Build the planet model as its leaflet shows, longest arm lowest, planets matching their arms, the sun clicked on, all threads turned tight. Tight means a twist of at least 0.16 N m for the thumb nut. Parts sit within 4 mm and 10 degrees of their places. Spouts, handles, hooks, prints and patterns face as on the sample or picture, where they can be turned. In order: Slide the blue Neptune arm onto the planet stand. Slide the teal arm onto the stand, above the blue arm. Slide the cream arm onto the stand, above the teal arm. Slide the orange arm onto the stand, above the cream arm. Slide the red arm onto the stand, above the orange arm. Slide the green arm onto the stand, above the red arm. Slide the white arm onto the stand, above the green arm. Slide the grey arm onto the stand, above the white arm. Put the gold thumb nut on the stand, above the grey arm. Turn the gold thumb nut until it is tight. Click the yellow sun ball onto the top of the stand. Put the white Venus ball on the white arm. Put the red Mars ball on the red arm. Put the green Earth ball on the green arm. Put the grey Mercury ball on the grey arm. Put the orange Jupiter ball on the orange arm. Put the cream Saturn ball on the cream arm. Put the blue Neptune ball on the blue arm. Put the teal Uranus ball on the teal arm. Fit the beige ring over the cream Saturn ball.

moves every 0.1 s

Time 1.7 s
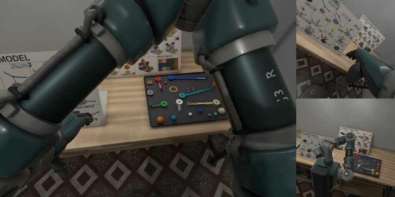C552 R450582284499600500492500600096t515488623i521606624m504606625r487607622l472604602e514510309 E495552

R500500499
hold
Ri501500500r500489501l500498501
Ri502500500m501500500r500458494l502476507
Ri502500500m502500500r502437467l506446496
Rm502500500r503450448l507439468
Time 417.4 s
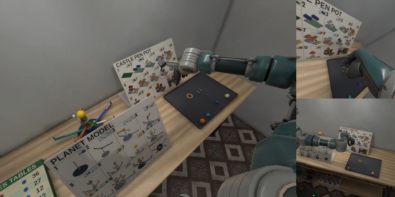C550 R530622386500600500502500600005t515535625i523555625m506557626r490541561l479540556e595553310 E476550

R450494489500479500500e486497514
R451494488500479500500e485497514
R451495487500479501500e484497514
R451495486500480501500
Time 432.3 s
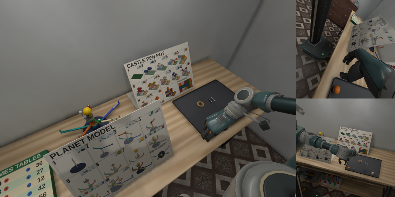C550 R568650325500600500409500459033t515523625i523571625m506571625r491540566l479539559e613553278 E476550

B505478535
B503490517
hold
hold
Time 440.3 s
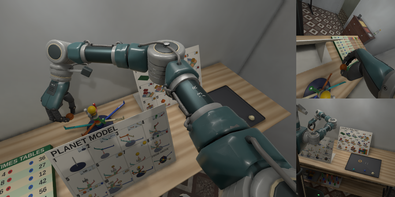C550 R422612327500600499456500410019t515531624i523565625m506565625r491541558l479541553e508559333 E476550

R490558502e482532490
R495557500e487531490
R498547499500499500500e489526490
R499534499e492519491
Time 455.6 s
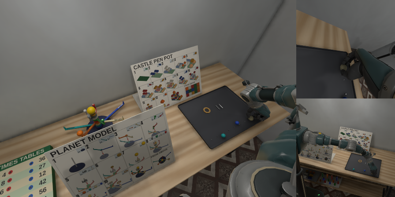C550 R641667363500600500599500490016t515532624i523561625m506565626r490540564l479539557e600564303 E476550

R499492498i500497499r500501498l500501498
R499492498i500499500r500501498
R500492498t500503499
R499493498
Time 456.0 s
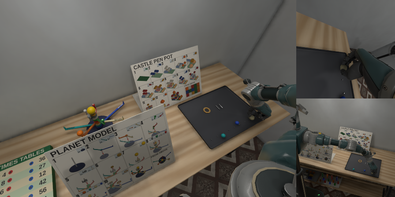C550 R641665363500600500599500489014t516533624i524560625m506564625r490541561l479540555e601562302 E476550

Rm500497499
hold
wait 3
R500499499
hold
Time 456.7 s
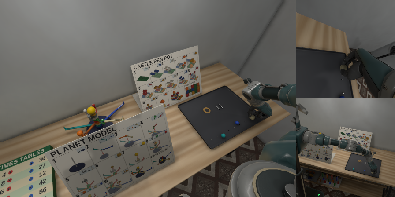C550 R641664363500600500599500489014t515533624i524560625m507564625r490541561l479540555e601562301 E476550

R500499500
R500498499
R500498499
hold
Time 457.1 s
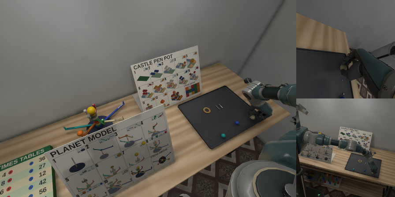C550 R641664363500600500599500489014t515533624i524560625m507564625r490541561l479540555e601562302 E476550

hold
hold
R493498499500496500500
R486496499500492500500
R477493499500486500500
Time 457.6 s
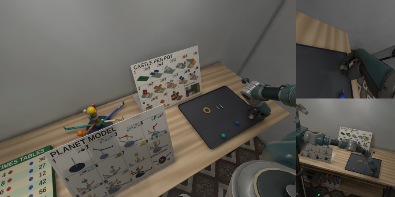C550 R638663363500600500600500497014t515533624i524560625m507564625r490541561l479540555e602561300 E476550

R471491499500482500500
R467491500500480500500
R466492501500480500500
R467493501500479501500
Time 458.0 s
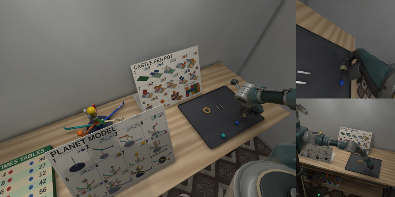C550 R625660364501600500597500524014t515533624i524560625m507564625r490541561l479540555e606558294 E476550

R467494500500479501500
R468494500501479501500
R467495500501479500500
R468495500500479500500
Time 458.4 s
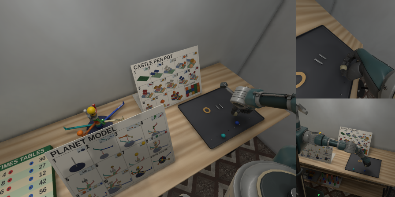C550 R613658365501600500586499551014t515533624i524560625m507564625r490541561l479540555e609556290 E476550

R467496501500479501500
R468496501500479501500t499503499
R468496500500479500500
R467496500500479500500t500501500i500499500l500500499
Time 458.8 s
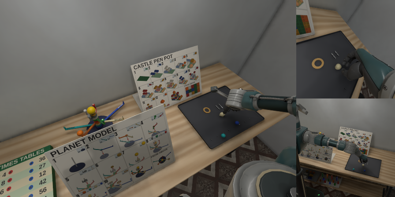C550 R600656366501600500568500574010t515536623i523560625m506562624r490541561l478540555e610556287 E476550

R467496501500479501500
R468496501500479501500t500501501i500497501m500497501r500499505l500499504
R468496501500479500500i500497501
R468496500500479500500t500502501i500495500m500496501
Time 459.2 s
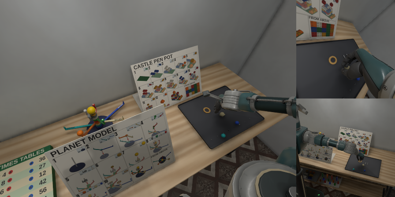C550 R587655366500600500544500590007t515536624i524557626m506559625r490540566l478539559e610555287 E476550

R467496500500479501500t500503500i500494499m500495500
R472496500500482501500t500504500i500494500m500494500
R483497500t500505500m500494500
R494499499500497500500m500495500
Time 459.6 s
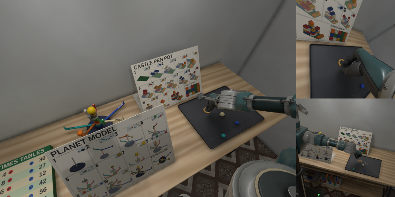C550 R578654367500600500525500597000t515541625i524551626m507552626r490540566l478539559e610555287 E476550

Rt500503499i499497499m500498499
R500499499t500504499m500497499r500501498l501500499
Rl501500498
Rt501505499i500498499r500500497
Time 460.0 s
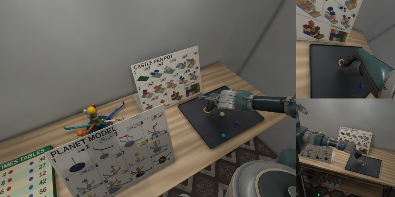C550 R578654367500600500525500597000t515541625i523550626m507551626r490541564l479539558e610555288 E476550

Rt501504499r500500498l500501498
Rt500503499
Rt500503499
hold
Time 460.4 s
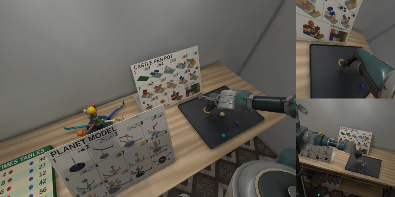C550 R578654367500600500525500597000t515541625i524550625m507551626r490541563l479540556e610555288 E476550

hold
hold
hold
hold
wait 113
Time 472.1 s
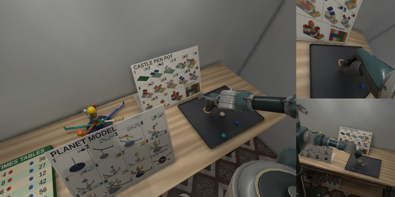C550 R578654367500600500525500597000t515541625i524550625m507551626r490541563l479540556e610555287 E476550

R502499498500508500500
R504498498500516500500t500499499i500503500m500503499l500499501
R506498499501520500500t500490500i500511501m500511500r500500502l500500502
R506498499501520499500t500484500i501516501m500516500l500500502
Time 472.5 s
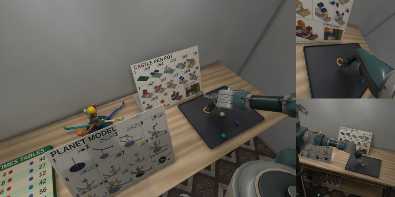C550 R580654367499600500541500591000t515539624i524554626m507555625r490541563l479540557e609556289 E476550

R507499499500520499500t500485500i500517500m500515500r500500502l500500502
R506499499500520500500i499510499r500500502
R506499499500521500500t500496500
R506498499500521499500i500501500
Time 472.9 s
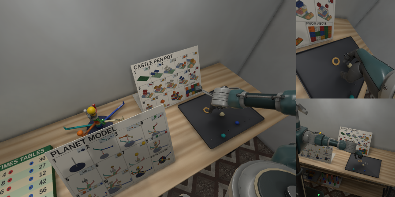C550 R582654367499600500565500576030t515525624i523569625m507569625r490540566l478539559e608557292 E476550

R506499499500520499500
R506499499500520499500
R507499498500520500500
R506499499500520500500
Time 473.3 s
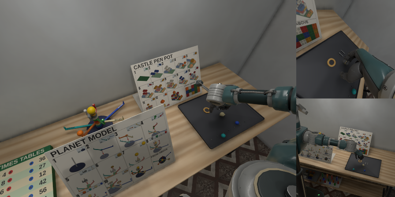C550 R585654367500600500584500555031t515524624i524570626m507569625r490541566l478539559e605558296 E476550

R507499499500520499500
R506499499500520499500
R506499499500520499500
R506500499500520500500
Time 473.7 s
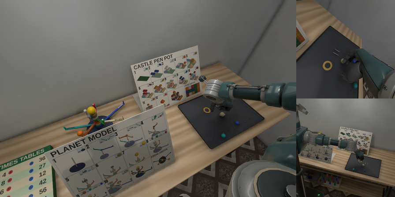C550 R588654367500600500595500530031t515524624i524570626m507569625r490541566l478539559e603560300 E476550

R506500499500520500500
R506500499500521500500e491502512
R506500499500521499500e491501511
R506500499500520499500e491501511
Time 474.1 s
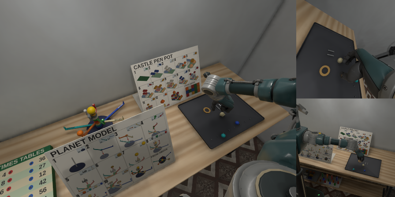C550 R590654367500600500600500501031t515524624i524570626m507569625r490541566l478539559e599561304 E476550

R507501498500520499500
R507500499500520500500
R507500499500520500500
R506501499501520500500
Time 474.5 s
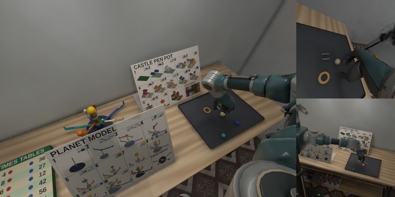C550 R593654367499600500597500474031t515524624i524570626m507569625r490541566l478539559e596562308 E476550

R506502499500520499500
R506502499500520499500
R506501499500520500500
R506501498501520500500
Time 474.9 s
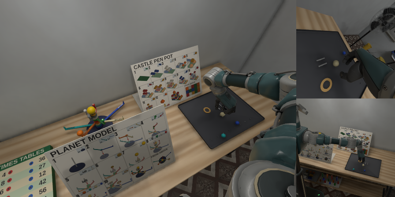C550 R596656367500600500586500448031t515524624i524570626m507569625r490541566l478539559e593564311 E476550

R506502498500520500500
R507502499500520499500
R506502499500520499500
R506502499500521500500
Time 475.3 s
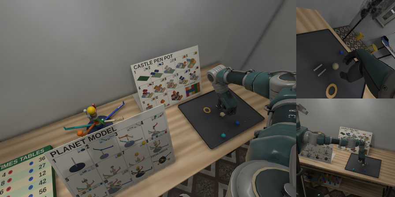C550 R599657366500600500568500426031t515524624i524570626m507569625r490541566l478539559e589567314 E476550

R506502499500520500500
R507502498501520500500
R506502499501520499500
R506502498500519500500
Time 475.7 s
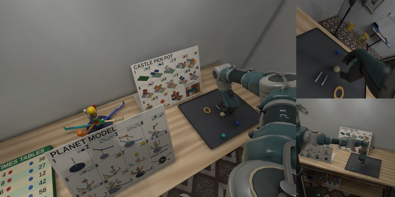C550 R602658366500600500544500410031t515524624i524570626m507569625r490541566l478539559e586571316 E476550

R503501499500512500500
hold
hold
hold
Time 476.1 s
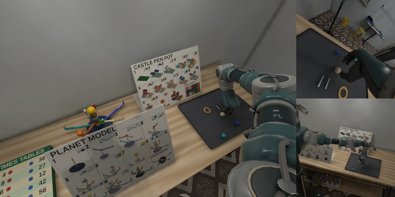C550 R603659366500600500534500406031t515524624i524570626m507569625r490541566l478539559e583573317 E476550

Re495499504
R499499498
Re493495507
hold
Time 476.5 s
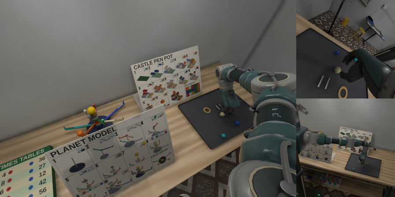C550 R602659366500600500535500406031t515524624i524570626m507569625r490541566l478539559e583571318 E476550

Re492494507
R499499497500501500500
Re492497507
hold
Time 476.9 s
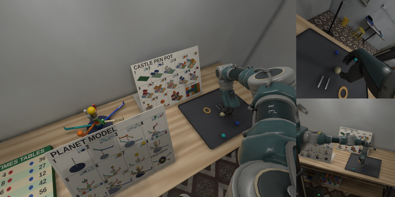C550 R602659366500600500534500406031t515524624i524570626m507569625r490541566l478539559e581569320 E476550

hold
hold
R500503502
R500508505500501500500
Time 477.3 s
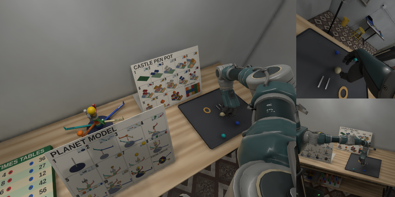C550 R603659367500600500534500406031t515524624i524570626m507569625r490541566l478539559e580569321 E476550

R499513506
R499514503
R499513501
R499511498
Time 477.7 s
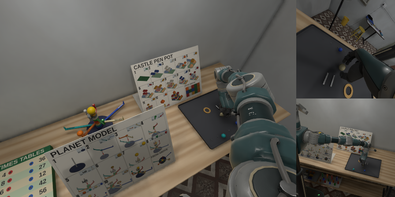C550 R603665369500600500533500406031t515524624i524570626m507569625r490541566l478539559e570579324 E476550

R498509496
R497507495
R497504495
hold
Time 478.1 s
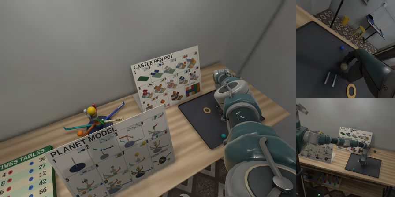C550 R602669369500600500533500406031t515524624i524570626m507570625r490541566l478539559e565586324 E476550

hold
hold
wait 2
R500497496e494507500
R500496496e486514499
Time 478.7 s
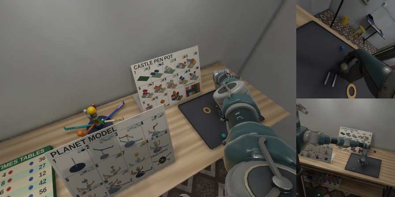C550 R603669369500600500533500406031t515524624i524570626m507570625r490541566l478539559e564586324 E476550

Re487514499
hold
hold
hold
hold
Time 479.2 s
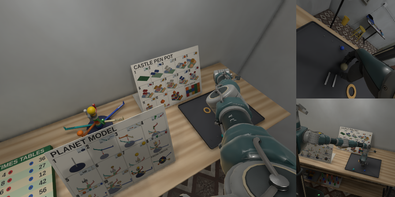C550 R603669369500600500533500406031t515524624i524570626m507570625r490541566l478539559e560590323 E476550

R500498497502501500500e514490500
R500499498503502501500e521481500
R500498497
hold
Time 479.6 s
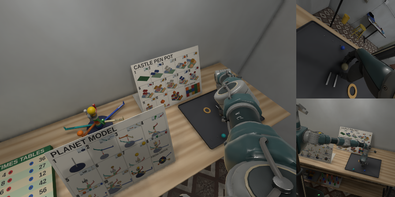C550 R603669370499600502531502405031t515524624i524570626m507570625r490541566l478539559e566585324 E476550

hold
hold
hold
hold
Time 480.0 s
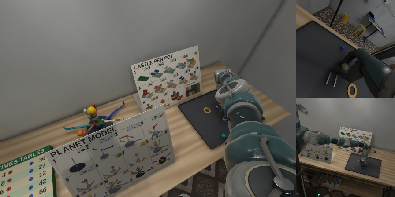C550 R603669370499600502531502405031t515524624i524570626m507570625r490541566l478539559e566585324 E476550

R498498494501501501500
R497497493501502502500
hold
R498497496500501501500
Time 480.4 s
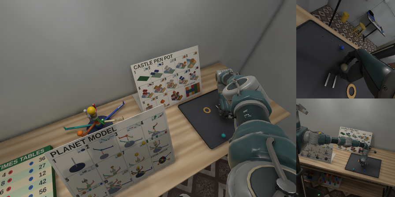C550 R603669369497600503530504405031t515524624i524570626m507570625r490541566l478539559e570581323 E476550

hold
hold
hold
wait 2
R499499496t500503500i500496500m499498500
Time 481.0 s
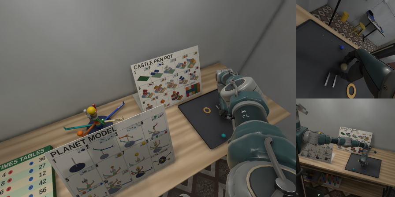C550 R603669369497600503529503404031t515524624i524570626m507570625r490541566l478539559e569582323 E476550

Rt500506500i500494500m499495500
Ri500494500
Rt500505500i500495500m500495500
Rt500502500i500499500m500498500
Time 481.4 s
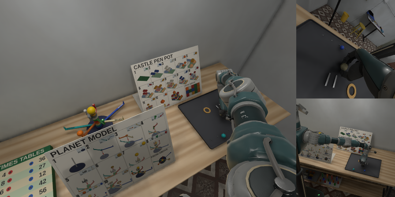C550 R603669369497600503529503404019t515530624i524563626m506564625r490541566l478539559e568583323 E476550

Rt500504499i499497499m500498499r500500499
Rt500505498i499497499r500500497l501500498
Rt500506498i499496499m500498499
Ri500496499r500500497l501500497
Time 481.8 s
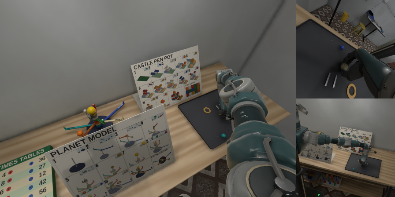C550 R603669369497600503529503404017t515531624i523562625m506563625r490541564l479540558e568583323 E476550

Rt501504499r500500497
Rl500500498
Rr499501497l500500498
hold
